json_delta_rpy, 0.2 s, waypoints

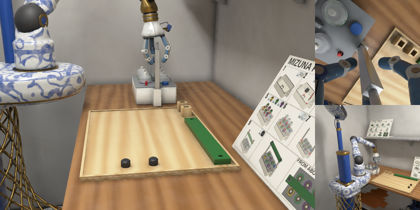R 510 48 190, 13 -8 -99, 7 -99 9, 39, tips 0 -27 146, 24 14 147, -24 14 147. Base. Camera 315 -1283 394, 14 95 -28, 99 -15 0

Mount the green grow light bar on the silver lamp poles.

{"arm": {"position": {"x": 0.2, "y": 0.2, "z": 8.9}, "rotation": {"roll": 0.1, "pitch": 0.4, "yaw": 0.0}, "grip": 0.34, "thumb": {"thumb_x": 0.0, "thumb_y": -7.9, "thumb_z": 0.0}, "index": {"index_x": 6.3, "index_y": 3.3, "index_z": 0.1}, "middle": {"middle_x": -6.0, "middle_y": 3.6, "middle_z": 0.1}}, "base": {"forward": -0.1, "left": -0.4, "turn_left": 0.0}}
